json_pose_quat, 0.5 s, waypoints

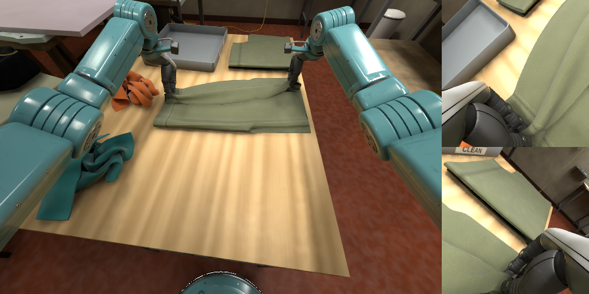R 795 -254 757, -9 1 -100, 99 -13 -10, 0, tips 15 37 124, 21 51 126, 2 50 125. L 728 170 757, -36 5 -93, -92 12 36, 1, tips 15 -33 125, 22 -49 125, 6 -50 125. Base. Head 0 55. Camera 244 0 1134, 57 0 -82, 0 -100 0
{"right": {"position": [0.795, -0.254, 0.757], "rotation": [0.036, -0.752, -0.657, 0.031], "gripper": 0.000, "thumb": [0.015, 0.037, 0.124], "index": [0.021, 0.051, 0.126], "middle": [0.002, 0.050, 0.125]}, "left": {"position": [0.728, 0.170, 0.757], "rotation": [0.122, 0.648, -0.739, -0.137], "gripper": 0.001, "thumb": [0.015, -0.033, 0.125], "index": [0.022, -0.049, 0.125], "middle": [0.006, -0.050, 0.125]}, "base": [0.000, 0.000, 0.000], "head": [0.000, 0.961]}

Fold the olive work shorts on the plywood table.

{"right": {"position": [0.805, -0.256, 0.756], "rotation": [0.001, -0.753, -0.658, -0.003], "gripper": 0.047, "thumb": [0.015, 0.016, 0.124], "index": [0.021, 0.077, 0.125], "middle": [0.004, 0.077, 0.125]}, "left": {"position": [0.738, 0.169, 0.755], "rotation": [0.080, 0.653, -0.748, -0.090], "gripper": 0.048, "thumb": [0.015, -0.015, 0.124], "index": [0.021, -0.078, 0.125], "middle": [0.004, -0.078, 0.125]}, "head": [-0.002, 0.960]}
